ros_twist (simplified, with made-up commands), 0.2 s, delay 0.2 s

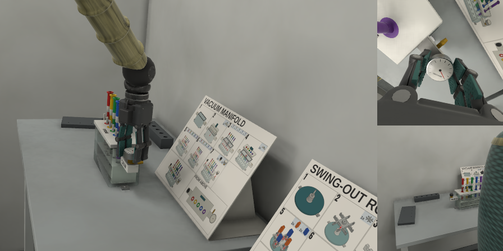R 631 -426 134, 0 0 -100, 42 -91 -1, 48. Camera 124 -1520 576, 51 82 -28, 86 -50 10

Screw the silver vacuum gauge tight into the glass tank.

twist: {linear: {x: 0.000, y: 0.000, z: 0.000}, angular: {x: -0.01, y: -0.02, z: -1.00}}
gripper: {position: 0.043}
